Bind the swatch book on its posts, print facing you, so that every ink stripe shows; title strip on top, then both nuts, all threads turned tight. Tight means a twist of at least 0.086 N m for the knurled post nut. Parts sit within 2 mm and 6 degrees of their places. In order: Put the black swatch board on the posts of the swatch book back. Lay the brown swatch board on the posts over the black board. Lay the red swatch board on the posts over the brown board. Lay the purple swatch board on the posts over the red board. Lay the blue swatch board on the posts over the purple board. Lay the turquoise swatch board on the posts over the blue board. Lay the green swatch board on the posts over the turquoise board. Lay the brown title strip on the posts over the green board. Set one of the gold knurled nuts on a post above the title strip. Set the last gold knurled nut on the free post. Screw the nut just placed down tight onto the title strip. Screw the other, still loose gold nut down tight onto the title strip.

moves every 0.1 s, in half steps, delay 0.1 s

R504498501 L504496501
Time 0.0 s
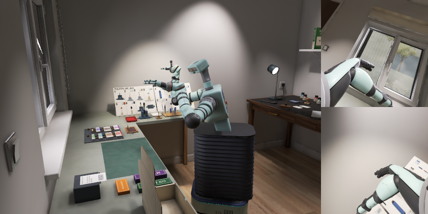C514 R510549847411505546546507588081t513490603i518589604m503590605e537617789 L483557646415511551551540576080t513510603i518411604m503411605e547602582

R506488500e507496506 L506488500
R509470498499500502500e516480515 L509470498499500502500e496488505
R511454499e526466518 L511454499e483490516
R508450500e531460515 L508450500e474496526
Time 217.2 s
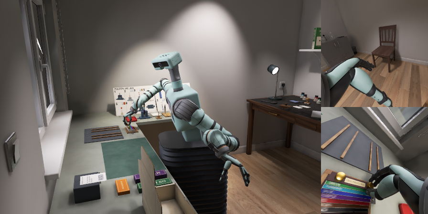C514 R431650723501600501401501510016t513526605i521555606m505554605e509572753 L574631467482582446406502534080t513510603i518411604m503410605e596627555

R499496498498442501500
R500496500498450501500i499500500
R502496501500452500500i500499500m501500500
R502496501502450501500i500499500e490500497
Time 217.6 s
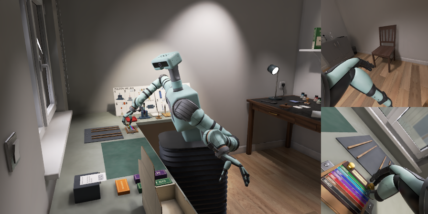C514 R431650722501600501408501462021t513523604i520557605m505556605e507563751 L573632467483582446406502534080t513510603i518411604m503410605e596627555

R499496502499450502500e507538512
R499496498498448501500
R502496494498446499500
R504498499501430498500
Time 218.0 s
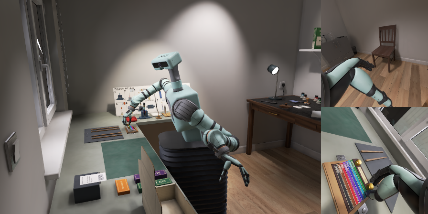C514 R431650722500600500426500433021t513523604i520556605m506556605e509571753 L573632466483582446406502534080t513510603i518411604m503410605e596627555

R502496499500406500500
R501496496500394500500
R501496498501394498500
R500496500501394498500
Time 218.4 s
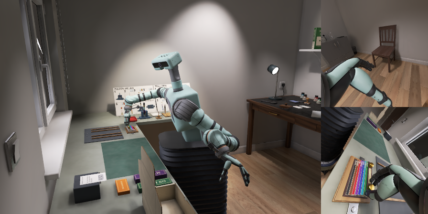C514 R431650722500600500499500400021t513523604i520556605m506556605e499594751 L573631467483582446406502534080t513510603i518411604m503410605e596627555

R500496500502396499500
R502496501502430499500
R502496501502474499500
R504496501
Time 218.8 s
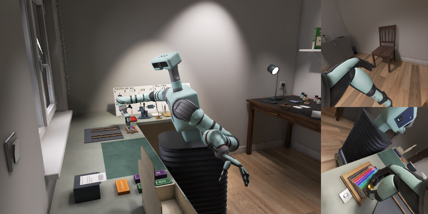C514 R430650722500600499549499413021t513523604i520556605m506556605e488598746 L573632466483582446406502534080t513510603i518411604m503410605e596627555

hold
hold
hold
Rt500504500i500496500m500496500
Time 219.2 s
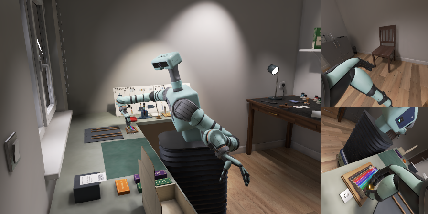C514 R431650722500600500549500413021t513523604i520556605m506556605e487598746 L573631467483582446406502534080t513510603i518411604m503410605e596627555

Ri500495500
Rt499504500m500495500
Rt499499500i500495500m500495500
Ri500495500m500495500
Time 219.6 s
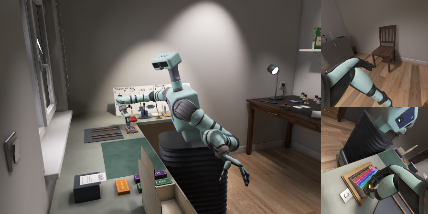C514 R431650722500600500549500413014t513525605i520552605m506552605e487598746 L573631467483582446406502534080t513510603i518411604m503410605e596627555

Ri500495500m499500500
hold
Rt501505499i499498499m500497499
Rt501507499i499498499m500496499
Rt501505499i499499499m500497499
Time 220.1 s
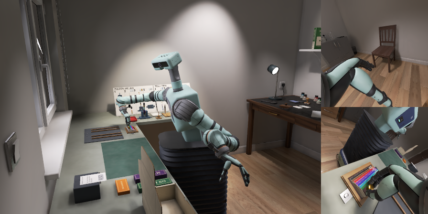C514 R431650722500600500549500413012t513525604i520548606m505550605e487598746 L573632467483582446406502534080t513510603i518411604m503410605e596627555

R502496501502516501500t500504499i499498499
R502496501502558501500t500505499i499497499m500497499
R502498499499590502500i499496499
R502498501499602502500t501506498m500495498
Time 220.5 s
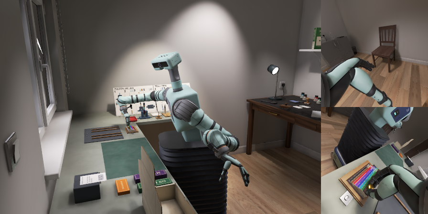C514 R431650722501600501530501405011t512526604i520549605m505550605e492596748 L573632466483582446406502534080t513510603i518411604m503410605e596627555

R502496501499604502500t501507498
R502496501499604502500e565428521
R502496501499598502500i499496498
R502498501499580502500m499494497
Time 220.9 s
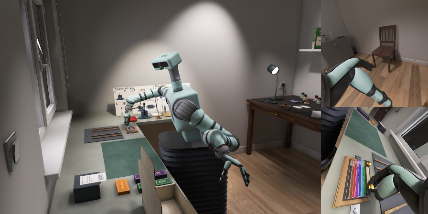C514 R431650722501600501445501416010t512527604i520549606m506550606e509580754 L573632467483582446406502534080t513510603i518411604m503410605e596628555

R501498502499566502500
R501498502499562502500
R504498499500556500500
R506500495498550499500
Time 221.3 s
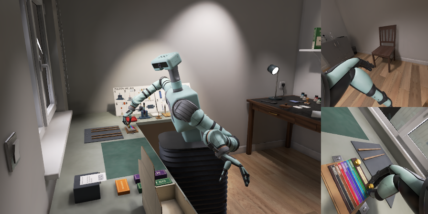C514 R431650722501600501411501454010t512527604i520549605m505550605e508564751 L573632466483582446406502534080t513510603i518411604m503410605e596628555

R502498499499550502500
R502496501499552502500e512516510
R504498501500568500500e513542514
R504498501500590500500e499562512
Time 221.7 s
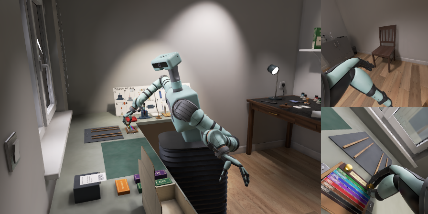C514 R431650722501600500400501492010t511527604i520549605m505550605e510568753 L573631466483582446406502534080t513510603i518411604m503410605e596627555

R502498501501602502500
R501496498501602502500
R501496496502570501500
R501496496502528501500t504505499i499493498m500498500
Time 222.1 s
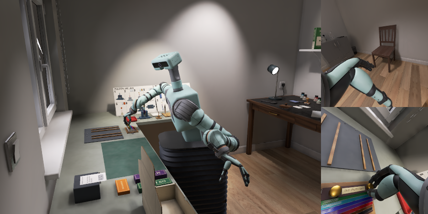C514 R431650723500600499417500555009t511527604i520550605m505547604e507583754 L573632467483582446406502534080t513510603i518411604m503410605e596628555

R503496497
hold
Ri499495498
Rt501502499i499497499m500499499
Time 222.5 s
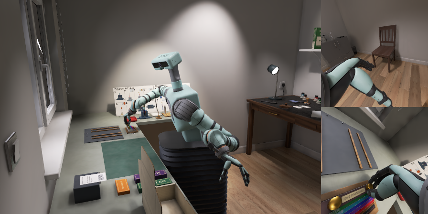C514 R431650722500600500424500565010t511526604i521550605m505548605e504587753 L573631467483582446406502534080t513510603i518411604m503410605e596628555

Rt499500500i499500500m500500499
Rt499499500i500501500m500501500
Rt500498500i500502500m500502500
Rt500498500i500502500m500502500
Rt500496500i500503500m500503500
Rt500499500m500503500
hold
Rt501500500i500502500m500504500
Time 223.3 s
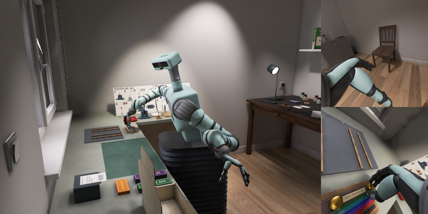C514 R431650722500600500424500565018t510523604i520554606m505553605e504587753 L573632466483582446406502534080t513510603i518411604m503410605e596628555

Rt502500500
R502498501498494506500
R504498501497484512500t502499501
R504498501499470510500
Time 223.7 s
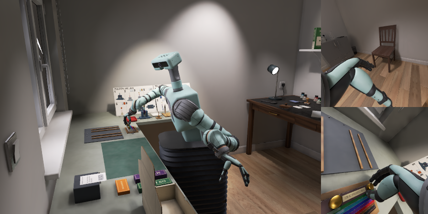C514 R431650722496600499421497561020t512523604i520556606m505556605e507584754 L573632466483582446406502534080t513510603i518411604m503410605e596628555

R502496501502454507500
R500496500503440503500
R501496498504430501500e512434493
R501496498504424501500
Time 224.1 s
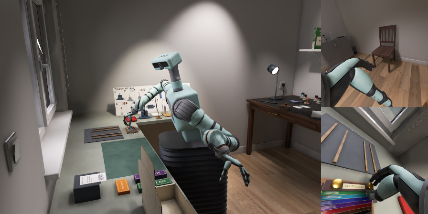C514 R431650722494600499404494528021t513522605i520556606m505556605e510575754 L573632467483582446406502534080t513510603i518411604m503410605e596628555

R502498499504422501500
R502496501504436501500
R500496500502454501500
R500496500502464501500
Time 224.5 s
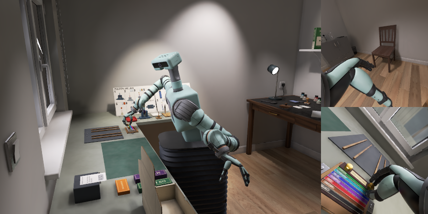C514 R431650722494600499404494473021t513522605i520556606m505556605e510564752 L573631467483582446406502534080t513510603i518411604m503410605e596628555

R500496500502468501500
R500498500502468501500
R502498501504462501500e496512505
R502496501504454501500
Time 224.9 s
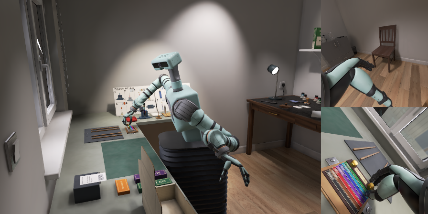C514 R431651723494600499412495453021t513522605i520556606m505556605e508563751 L573632466483582446406502534080t513510603i518411604m503410605e596628555

R501494498501450502500
R501496496499466502500e513544512
R501496496500486500500
hold
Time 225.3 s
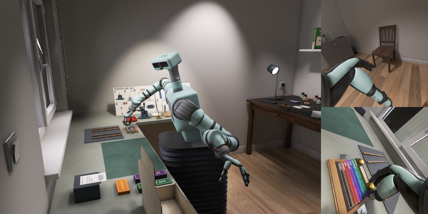C514 R431651722493600498429494429021t513522605i520556606m505556605e510570753 L573632467483582446406502534080t513510603i518411604m503410605e596628555

Rt500503500i500497500
Rt500506500i500494500m501496501
Rt500506500i500494500
Rt500506500i500493500m500495500
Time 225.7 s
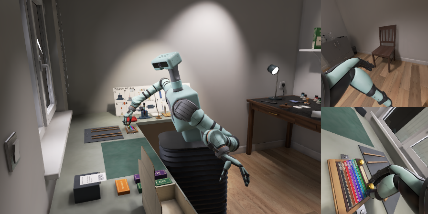C514 R431650722493600499430494429015t513526605i521552606m505554605e509571753 L573632467483582446406502534080t513510603i518411604m503410605e596628555

Rt500502500i499498500m500494500
Rt500504499i499497499m500498499
Rt501511496i498494497m500496497
Rt502518493i498490496m499493496
R502496499500502500500t502515494i499492497m500494497
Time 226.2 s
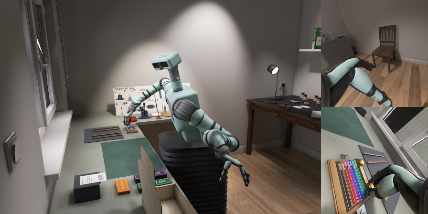C514 R431650722494600499430494429010t512528605i520550606m505551605e509571753 L573632467483582446406502534080t513510603i518411604m503410605e596628555

R502496501498522499500t502514495e503482497
R501496502498544499500m500494498
R501496498498546499500
R501498496498536499500
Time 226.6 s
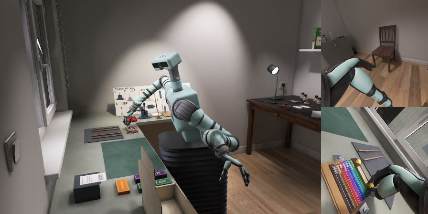C514 R431650723494600499416494446009t512529604i521550606m506551605e509566752 L573631467483582446406502534080t513510603i518411604m503410605e596628555

R502498499498532499500
R502498499498532499500
R502498501498538499500t505515495i498493497m500492496e512512508
R500496500498544501500t506516495i497492497m499491496
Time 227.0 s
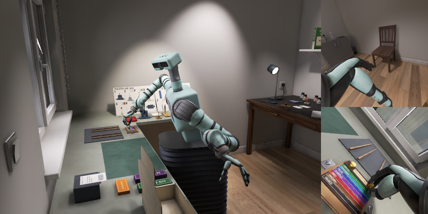C514 R431651722494600499404494473008t510529604i521549605m505552605e509564751 L573632467483582446406502534080t513510603i518411604m503410605e596628555

R500496500498544501500t506517494i497491497m499490496e516530511
R500496500496542501500
R500496500496538501500t506518494
R499496502498530499500t507518493
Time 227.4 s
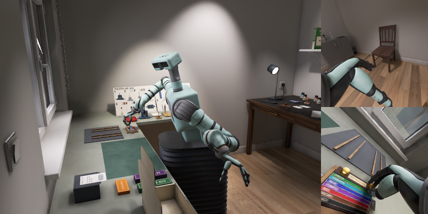C514 R431650722493600498400493501008t510529604i520549605m505551605e512568753 L573632466483582446406502534080t513510603i518411604m503410605e596628555

R500496500500518500500
hold
hold
Rt505514495i498493497m500493496
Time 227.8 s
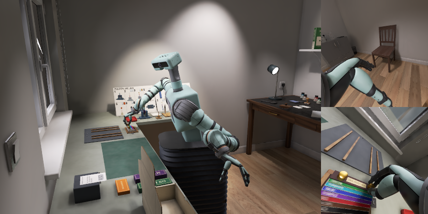C514 R431650722493600499401493512008t511529604i520549605m505551606e511570753 L573632466483582446406502534080t513510603i518411604m503410605e596628555

Rt502505499i499497499m500498499
Rt500499500i500501500m500501500
Rt500499500i500501500m500501500
Rt500499500i500502500m500502500
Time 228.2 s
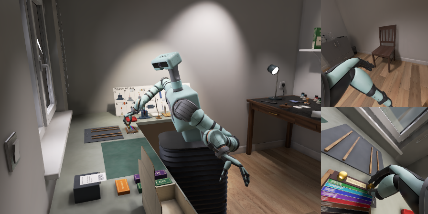C514 R431650722493600499401493512011t510527604i521550606m505552606e511570753 L573632466483582446406502534080t513510603i518411604m503410605e596628555

Rt501499500i500502500m500503500
Rt501496500i500506500m500505500
Rt502495500m500503500
Rt502496500i499504500m501501500
Rt502499500i499501500
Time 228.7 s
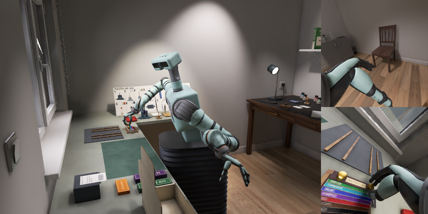C514 R431650722493600498401493512021t511523604i521556606m505556605e511570753 L573632467483582446406502534080t513510603i518411604m503410605e596628555

R502496501500494500500
R502498501502468499500
R502498501504444499500
R502496501504448501500
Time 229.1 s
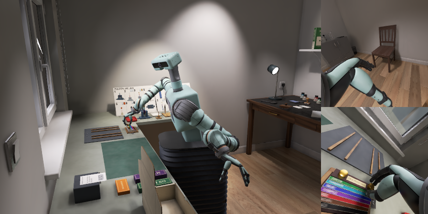C514 R431651722494600499400494501021t513523604i520556606m506556605e511568753 L573632467483582446406502534080t513510603i518411604m503410605e596628555

R501494498501462502500
R501496498502468501500
R501498498502468501500
R500498500502468501500
